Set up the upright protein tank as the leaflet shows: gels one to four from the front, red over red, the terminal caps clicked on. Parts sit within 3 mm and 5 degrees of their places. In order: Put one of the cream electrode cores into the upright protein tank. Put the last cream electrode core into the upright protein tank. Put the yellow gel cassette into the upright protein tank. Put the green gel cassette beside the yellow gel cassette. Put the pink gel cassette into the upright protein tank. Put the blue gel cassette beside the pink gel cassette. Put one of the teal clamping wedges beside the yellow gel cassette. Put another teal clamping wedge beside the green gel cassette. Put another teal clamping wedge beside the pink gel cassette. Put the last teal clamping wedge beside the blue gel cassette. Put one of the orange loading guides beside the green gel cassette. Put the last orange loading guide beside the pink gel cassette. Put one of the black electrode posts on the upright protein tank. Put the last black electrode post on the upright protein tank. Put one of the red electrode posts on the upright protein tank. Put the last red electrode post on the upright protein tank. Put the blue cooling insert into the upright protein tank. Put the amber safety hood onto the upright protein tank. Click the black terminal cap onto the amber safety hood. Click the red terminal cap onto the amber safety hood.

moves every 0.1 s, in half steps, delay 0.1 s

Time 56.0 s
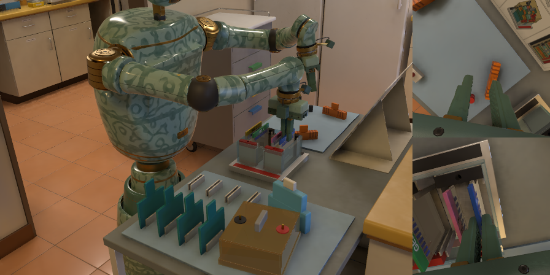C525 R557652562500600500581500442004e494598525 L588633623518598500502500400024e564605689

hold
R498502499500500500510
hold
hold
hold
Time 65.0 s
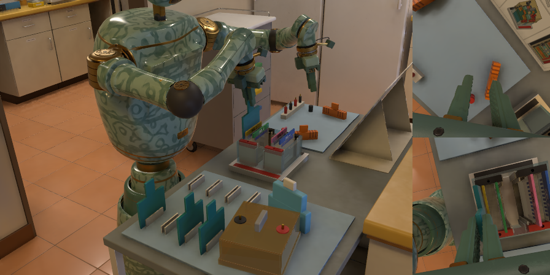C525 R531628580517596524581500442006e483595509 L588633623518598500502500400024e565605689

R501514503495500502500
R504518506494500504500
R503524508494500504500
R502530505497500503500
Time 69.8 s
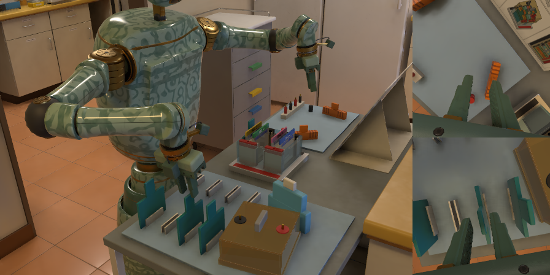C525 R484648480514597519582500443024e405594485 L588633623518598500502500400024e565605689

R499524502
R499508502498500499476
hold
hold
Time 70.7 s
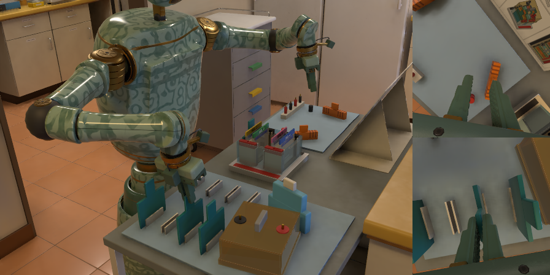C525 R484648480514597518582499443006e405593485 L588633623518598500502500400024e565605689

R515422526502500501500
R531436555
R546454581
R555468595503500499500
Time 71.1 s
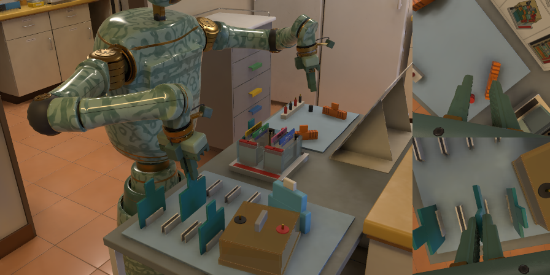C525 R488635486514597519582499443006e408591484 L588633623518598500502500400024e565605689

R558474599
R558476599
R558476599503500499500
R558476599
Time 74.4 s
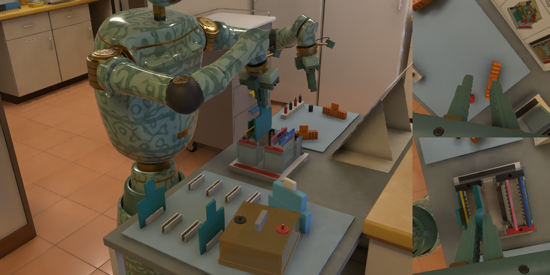C525 R540628574517596523581500442006e483592509 L588633623518598500502500400024e565605689

R498504499
R500508500
R501514503497500503500
R502518505494500504500
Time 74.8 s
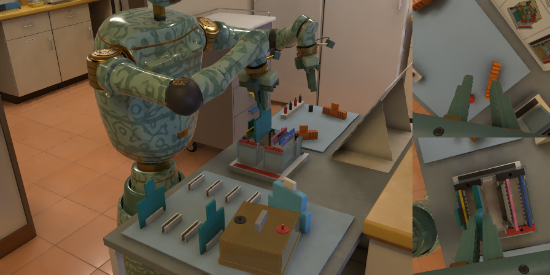C525 R540629573517596523581500442006e483593508 L588633623518598500502500400024e565605689

R503524508494500504500
R502528505
R501534503e500526504
R498538499e498530504
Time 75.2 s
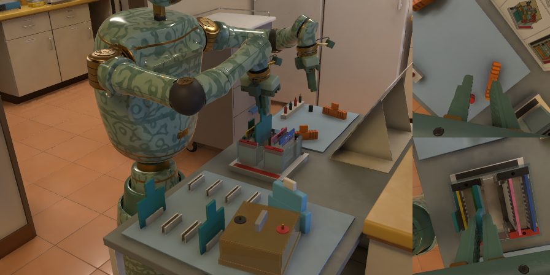C525 R541635575514597520581500442006e485596511 L588633623518598500502500400024e565605689

R497542501e497530501
R497542501e497528501
R500534500
R498524499
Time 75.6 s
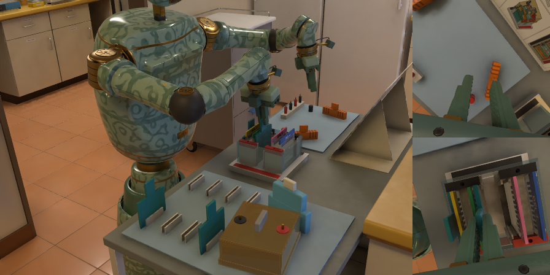C525 R541643575515597520581500442006e484601511 L588634623518598500502500400024e565605689

R497512501
hold
hold
hold
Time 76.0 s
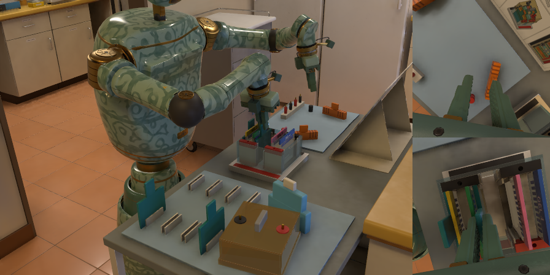C525 R541646575515597520581499442006e484602511 L588633623518598500502500400024e565605689

R500502500500500500510
R500502500500500500509
hold
hold
R497488501
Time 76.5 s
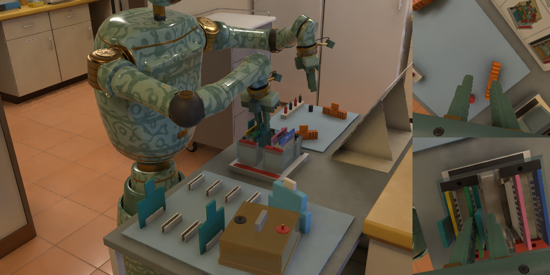C525 R541647574515597520581499442015e484602511 L588633623518598500502500400024e565605689

R497464501
R493444486
R482440460499500502500
R470454428
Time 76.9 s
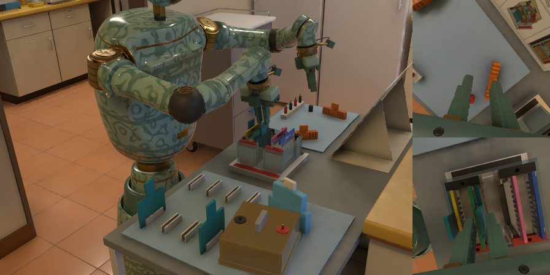C525 R541640574515597520581499442015e484598510 L588633623518598500502500400024e565605689

R458478404
R452492393500500500503
R450496387
R450498387e410500446
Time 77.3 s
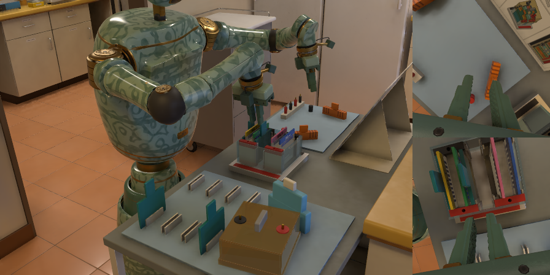C525 R533634555515597519581500442018e471594497 L588633623518598500502499400024e565605689

R450500387e409500454
R452500388499498502500e410496461
R453498386
R452498388499500502503
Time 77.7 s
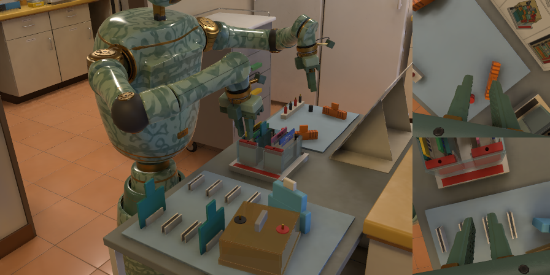C525 R522634531514597519582499442018e451594487 L588633623518598500502499400024e565605689

R452498388
R452498388500500500500
R453498386
R453498386
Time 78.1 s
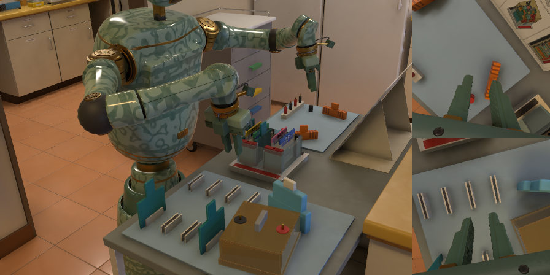C525 R512633507514597520582500442021e434592483 L588633623518598500502499400024e565605689

R453498386
R453502391497500501503
R454510393
R466526418
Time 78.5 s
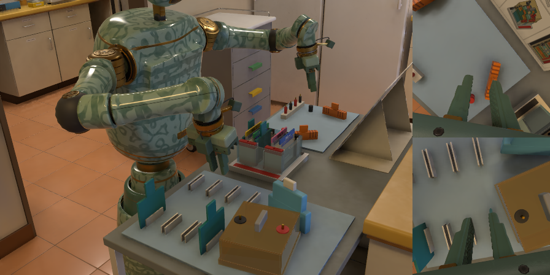C525 R502633483514597520582500443021e423590483 L588633623518598500502499400024e565605689

R482546455
R493544486
R499522497498500499500
hold
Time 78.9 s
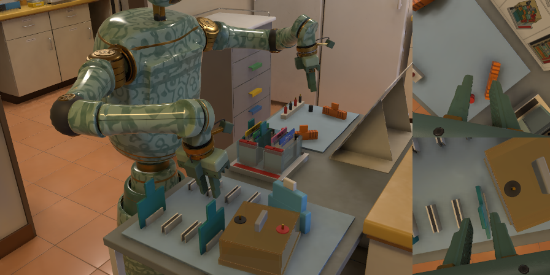C525 R497641471513597520582500443024e420592483 L588633623518598500502500400024e565605689

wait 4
R499498502
hold
R499498502
hold
hold
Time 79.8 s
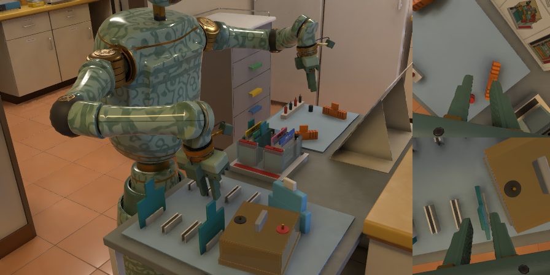C525 R497642471514597519582499443024e420592483 L588633623518598500502500400024e565605689

R499518502
R499536502
R499544502
R498538499500498500500
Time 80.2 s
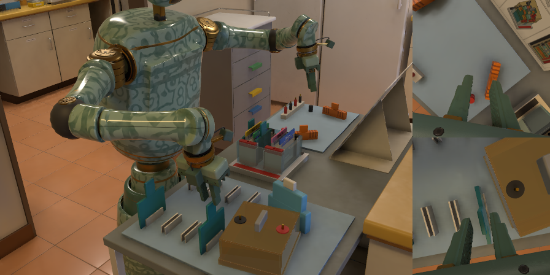C525 R497648472514597519582500443024e420594483 L588633623518598500502500400024e565605689

R498524499
R500508500500500500476
hold
hold
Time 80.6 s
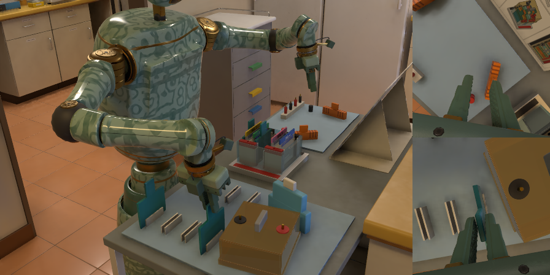C525 R497651471513597519582500443006e420595483 L588633623518598500502500400024e565605689

hold
R497494501
R497474501
R499450502
R505430509
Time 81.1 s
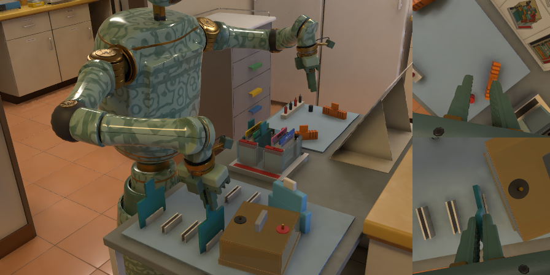C525 R497649471514597519582500443006e420595483 L588633623518598500502500400024e565605689

R512420523
R527426549
R539442576
R549460593503500499500
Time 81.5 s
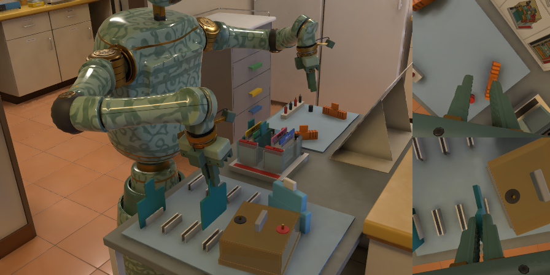C525 R500634476514597519582499443006e422589483 L588633623518598500502500400024e565605689

R553472601
R554478603
R554480603503500499500
R555478604
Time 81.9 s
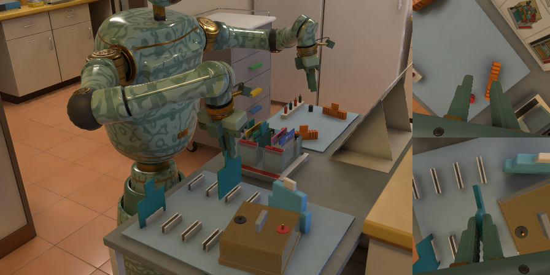C525 R511627497514597520582500443006e432588483 L588633623518598500502500400024e565605689

R556478602
R556478602503500499500
R554480603
R554480603503502497500
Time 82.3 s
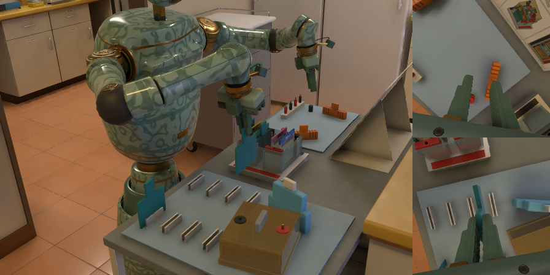C525 R524623519514597521582500443006e448587486 L588633623518598500502500400024e565605689

R556478602
R556478602
R556478602
R556478602502500496500
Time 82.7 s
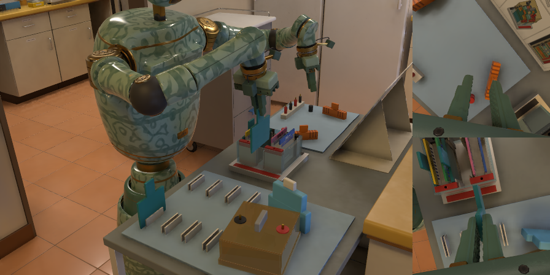C525 R536618541515596522581501442006e466585494 L588633623518598500502500400024e565605689

R555484600
R547508588
R536536568
R521550537
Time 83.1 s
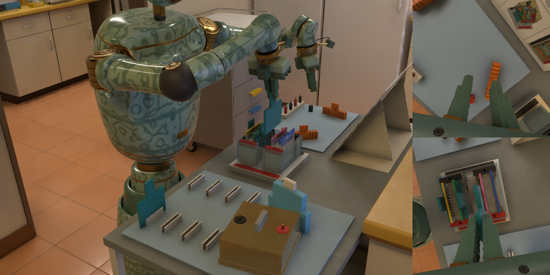C525 R547616562516596523581500442006e482583508 L588633623518598500502500400024e565605689

R508546512e506540507
R500528500e498530499
R498510499e500512500
Re497500497
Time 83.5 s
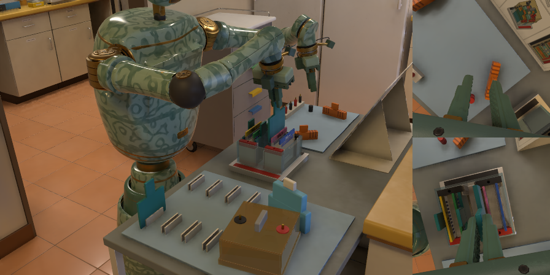C525 R550625567517596523581500442006e485590511 L588633623518598500502500400024e564605689

hold
hold
hold
hold
R499504502
